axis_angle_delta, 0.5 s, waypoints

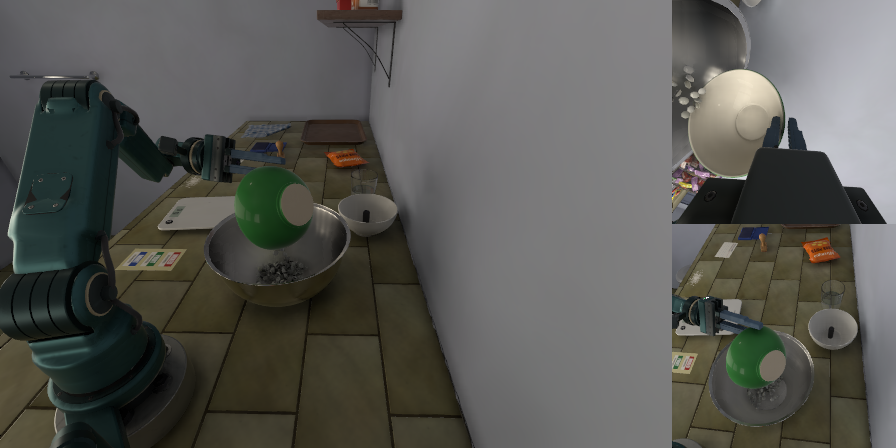R 313 74 1117, 49 -87 -1, 40 21 89, 11. Camera 62 -336 1306, 58 60 -55, 72 -69 0

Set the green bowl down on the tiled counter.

position: 0.0 0.4 -0.2; rotation: -0.95 0.16 0.26 2.2; gripper: 0.0
